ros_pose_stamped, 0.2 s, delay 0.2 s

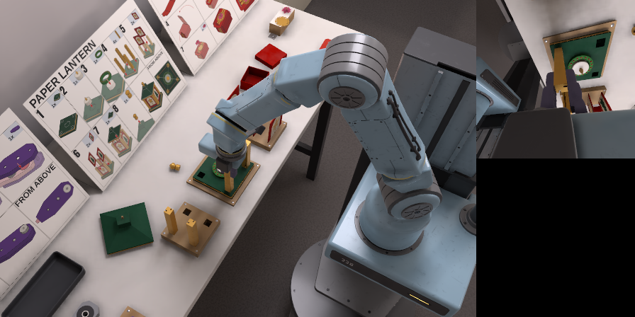R 179 -377 957, 0 0 -100, 1 -100 0, 15. Camera 749 -24 1989, -49 -29 -82, -51 86 0
pose: {position: {x: 0.1789, y: -0.3766, z: 0.9574}, orientation: {x: 1.000, y: 0.003, z: 0.000, w: 0.001}}
gripper: {position: 0.0149}

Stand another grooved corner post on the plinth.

pose: {position: {x: 0.1789, y: -0.3766, z: 0.9564}, orientation: {x: 1.000, y: 0.003, z: 0.000, w: 0.001}}
gripper: {position: 0.0250}
